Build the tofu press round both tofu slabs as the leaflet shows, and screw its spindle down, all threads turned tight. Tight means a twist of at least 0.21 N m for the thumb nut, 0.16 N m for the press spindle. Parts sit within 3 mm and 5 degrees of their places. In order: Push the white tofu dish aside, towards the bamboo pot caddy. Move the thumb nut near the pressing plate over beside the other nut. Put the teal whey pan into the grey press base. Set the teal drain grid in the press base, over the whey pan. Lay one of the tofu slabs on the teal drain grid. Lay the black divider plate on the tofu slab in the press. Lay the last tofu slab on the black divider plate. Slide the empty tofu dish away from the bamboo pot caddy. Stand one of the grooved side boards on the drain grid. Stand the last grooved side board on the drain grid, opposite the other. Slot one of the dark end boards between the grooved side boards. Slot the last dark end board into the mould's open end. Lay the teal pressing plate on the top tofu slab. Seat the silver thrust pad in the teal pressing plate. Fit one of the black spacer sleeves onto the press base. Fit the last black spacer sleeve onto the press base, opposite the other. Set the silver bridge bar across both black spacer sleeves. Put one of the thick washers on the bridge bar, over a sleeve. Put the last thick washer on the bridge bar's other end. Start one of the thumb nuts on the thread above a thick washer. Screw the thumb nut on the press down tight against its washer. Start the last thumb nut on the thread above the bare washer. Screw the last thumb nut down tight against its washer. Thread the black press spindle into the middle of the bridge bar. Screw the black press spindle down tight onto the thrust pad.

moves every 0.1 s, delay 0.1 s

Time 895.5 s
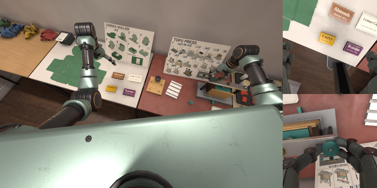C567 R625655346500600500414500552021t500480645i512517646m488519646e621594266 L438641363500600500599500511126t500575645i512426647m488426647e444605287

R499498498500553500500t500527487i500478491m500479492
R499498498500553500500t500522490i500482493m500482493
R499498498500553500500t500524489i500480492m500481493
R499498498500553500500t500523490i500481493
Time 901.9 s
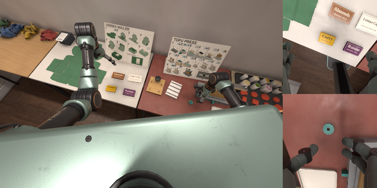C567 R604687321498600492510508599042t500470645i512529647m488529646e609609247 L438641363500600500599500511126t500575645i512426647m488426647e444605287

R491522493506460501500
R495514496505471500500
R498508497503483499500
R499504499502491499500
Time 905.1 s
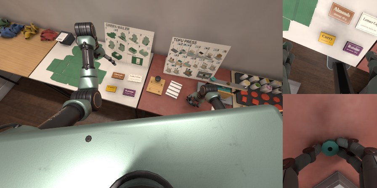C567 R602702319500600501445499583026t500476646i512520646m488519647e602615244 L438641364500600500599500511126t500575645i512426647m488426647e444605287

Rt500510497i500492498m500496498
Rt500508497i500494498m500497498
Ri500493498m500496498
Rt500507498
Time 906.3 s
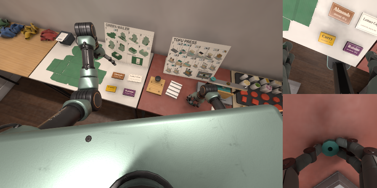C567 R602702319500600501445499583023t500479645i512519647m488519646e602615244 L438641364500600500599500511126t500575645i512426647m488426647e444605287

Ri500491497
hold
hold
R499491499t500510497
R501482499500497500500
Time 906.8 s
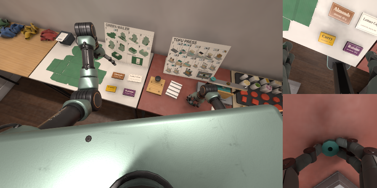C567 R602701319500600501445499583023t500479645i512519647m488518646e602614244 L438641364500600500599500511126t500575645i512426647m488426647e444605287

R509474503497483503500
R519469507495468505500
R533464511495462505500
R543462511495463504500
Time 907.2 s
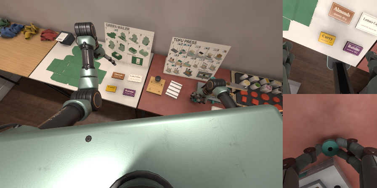C567 R610688322496600494417500555023t500479645i512519647m488518646e613607249 L438641364500600500599500511126t500575645i512426647m488426647e444605288

R545461508495466503500
R544459503496468503500
R544456501497470503500
R544455500497473502500
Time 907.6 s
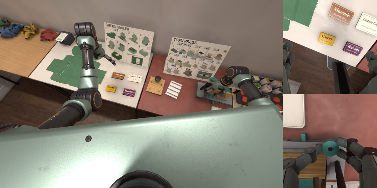C567 R630671324496599486401497510023t500479645i512519647m488518646e624593256 L438641363500600500599500511126t500575645i512426647m488426647e444605287

R543456501497476502500
R544459502498478501500
R547461505500479501500
R549465508503480501500
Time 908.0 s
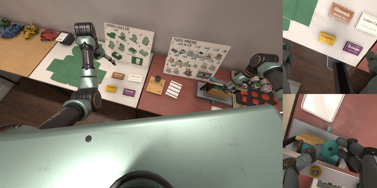C567 R650653326499598482403495476023t500479645i512519647m488518646e631580261 L438641363500600500599500511126t500575645i512426647m488426647e444605287

R551475511507478501500
R552484514511475500500
R541495512511475500500
R526502507509478500500
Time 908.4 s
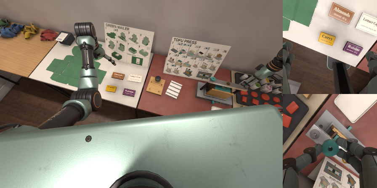C567 R671646332501600495417498444023t500479645i512519647m488518646e631576266 L438641363500600500599500511126t500575645i512426647m488426647e443605287

R512504503505485500500
R503502501502492501500
R498500499501496501500
hold
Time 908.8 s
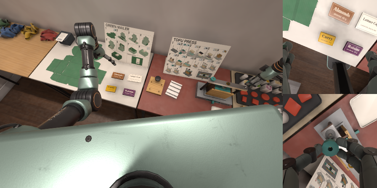C567 R674648334499600500426499432023t500479645i512519647m488518646e630577268 L438641363500600500599500511126t500575645i512426647m488426647e443605287

hold
R499498498
Ri500490497
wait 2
R500499497
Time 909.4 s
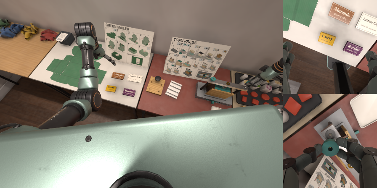C567 R675648333500600500427500432023t500479645i512519647m488518646e630577268 L438641363500600500599500511126t500575645i512426647m488426647e443605287

R501500495
R502500494
R502500493
R502501494
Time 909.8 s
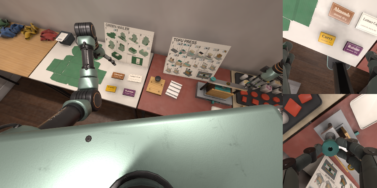C567 R676649332500600500427500432023t500479645i512519647m488518646e631577267 L438641363500600500599500511126t500575645i512426647m488426647e443605287

R501502495
R499503496
R499504497
R499504498
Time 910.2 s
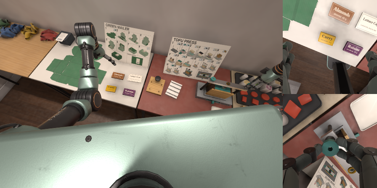C567 R677651331500600500427500432023t500479645i512519647m488518646e630577267 L438641363500600500599500511126t500575645i512426647m488426647e443605287

R498503499
R498504499
R499504498
R499504498
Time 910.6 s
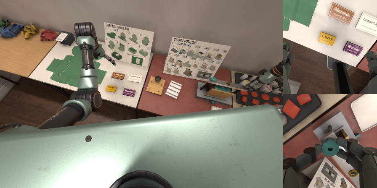C567 R677653331500600500427500432023t500479645i512519647m488518646e629579268 L438641363500600500599500511126t500575645i512426647m488426647e443605287

R499503498500500499500
R498501498
R499498498500500500500
hold
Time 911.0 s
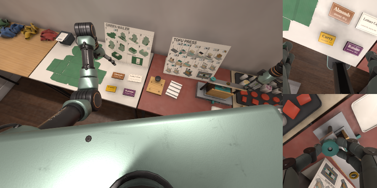C567 R677654331500600500427500432023t500479645i512518646m488518646e629579269 L438641364500600500599500511126t500575645i512426647m488426647e444605287

hold
hold
hold
hold
R499499499500508500500
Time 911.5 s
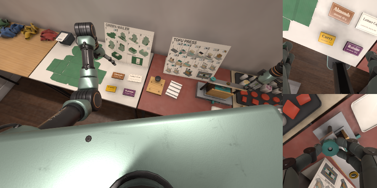C567 R677654331500600500427500432023t500479645i512518646m488518646e629579269 L438641363500600500599500511126t500575645i512426647m488426647e444605287

R499500499500517500500
R499500499501528499500
R499500498501539499500
R499500498500547500500
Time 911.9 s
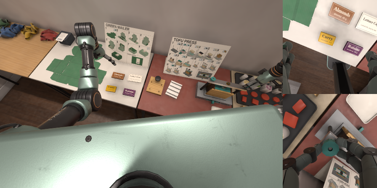C567 R677654331501600500406501466023t500479645i512518646m488518646e630579268 L438641364500600500599500511126t500575645i512426647m488426647e444605288

R500500498500554500500
R499500498500557500500
R499500498500558500500
R499500498500557500500
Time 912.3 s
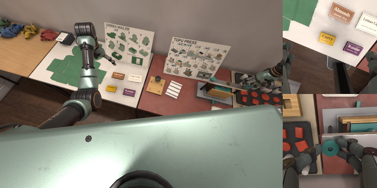C567 R677654331500600500411500545023t500479645i512519646m488518646e630579269 L438641364500600500599500511126t500575645i512426647m488426647e444605287

R499500498500559500500
R499500497500558500500
R499500497500558500500
R499500498500558499500
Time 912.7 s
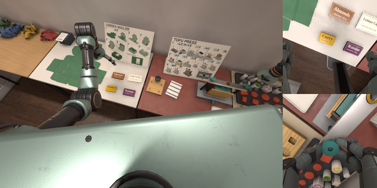C567 R677654331500600500477500597023t500479645i512519646m488518646e630579268 L438641364500600500599500511126t500575645i512426647m488426647e444605287

R499500498500557499500
R499500497500559500500i500490496m500495499
R499500497500557500500
R498500498500557500500
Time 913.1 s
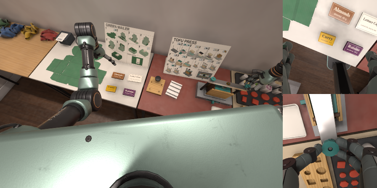C567 R676654331500600500559500581023t500479645i512519646m488519646e630579268 L438641363500600500599500511126t500575645i512426647m488426647e444605287

R498500498500557500500
R498500498500558500500
R498500498500558500500
R498500498500557500500
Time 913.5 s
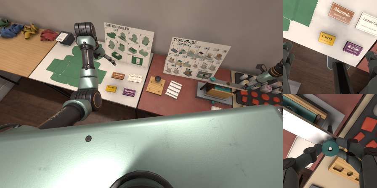C567 R676654331501600500600499510023t500479645i512519646m488519646e630579268 L438641363500600500599500511126t500575645i512426647m488426647e444605287

R498500498500558500500
R498500498500557500500
R499500498500558500500
R499500498500558500500
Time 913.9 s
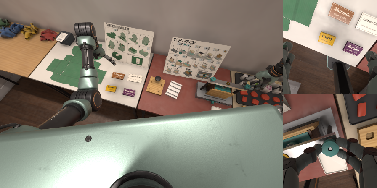C567 R676654331501600500572500431023t500479645i512518646m488518646e629579268 L438641363500600500599500511126t500575645i512426647m488426647e444605287

R499500498500558500500
R499500498500558500500
R499500499500556500500
R499500499500545500500
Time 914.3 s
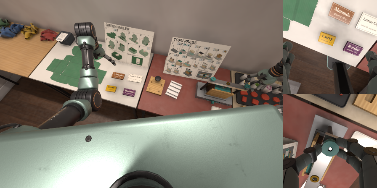C567 R677654331500600500495500400023t500479645i512519646m488519646e629580269 L438641364500600500599500511126t500575645i512426647m488426647e444605287

R499500498501533500500
R498500499501518500500
hold
hold
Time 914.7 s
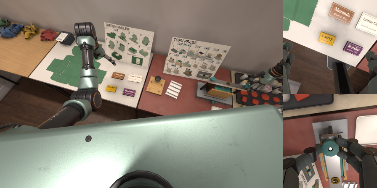C567 R677654331500600500465500406023t500479645i512519646m488519646e629580269 L438641364500600500599500511126t500575645i512426647m488426647e444605288

hold
R498499499500499500500t500507497i500492497m500496499
R498499499500497500500t500502499i500497499m500499500
R499499499500492500500t500499500i500501500m500501500
R498499499500486500500t500498500i500502500m500502500
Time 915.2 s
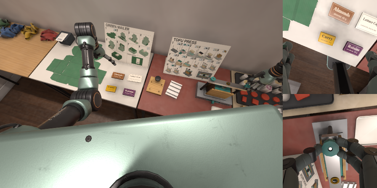C567 R677654331500600500470500405024t500478645i512520646m488519646e629580269 L438641364500600500599500511126t500575645i512426647m488426647e444605288

R498499499500475500500t500497500i500503500m500504500
R498499498500463500500t500496500i500503500
R499498498500453500500t500498500m500503500
R499498498500445500500t500499500m500503500
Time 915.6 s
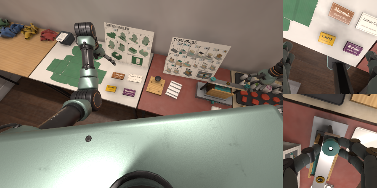C567 R676654331500600500522500403032t500475645i512523646m488523646e629580269 L438641363500600500599500511126t500575645i512426647m488426647e443605287

R498498498501444500500i500501500m500502500
R497498497501442500500t500499500i500501500
R498498497500442500500
R499498498500443500500
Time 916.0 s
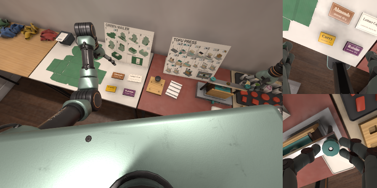C567 R676654331500600500588500453034t500474645i512524646m488525647e629579268 L438641363500600500599500511126t500575645i512426647m488426647e443605287

R498499498500443500500
R498498498500441500500
R499498497500441500500
R499498497500443500500
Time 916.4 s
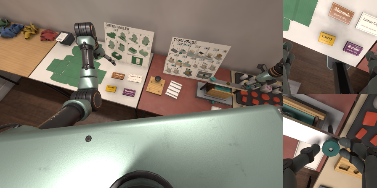C567 R676654331500600500593500536034t500474645i512524646m488525647e629579268 L438641363500600500599500511126t500575645i512426647m488426647e443605287

R499498497500441500500
R499498498500442500500
R500499498500442500500
R499499498500443500500
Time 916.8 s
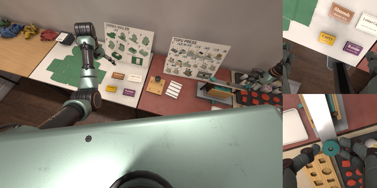C567 R676654331500600500531500595034t500474645i512524646m488525647e629579268 L438641363500600500599500511126t500575645i512426647m488426647e443605287

R499498498500444500500
R499498498500445500500
R499498498500444500500
R499498498500444500500
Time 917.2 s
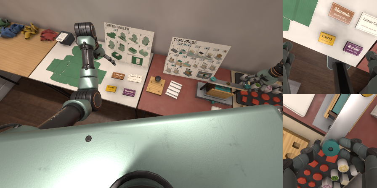C567 R676654331500600500450500586034t500474645i512524646m488525647e629579268 L438641363500600500599500511126t500575645i512426647m488426647e443605287

R499498499500445500500
R499498499500443500500
R499499499500442500500
R499499499500441500500
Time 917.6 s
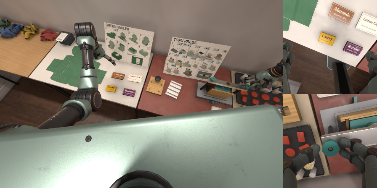C567 R677654331500600500402500519034t500474645i512524646m488525647e629579268 L438641363500600500599500511126t500575645i512426647m488426647e443605287

R498498499500442500500
R498498499500442500500
R499498498500451500500
R499498498500464500500
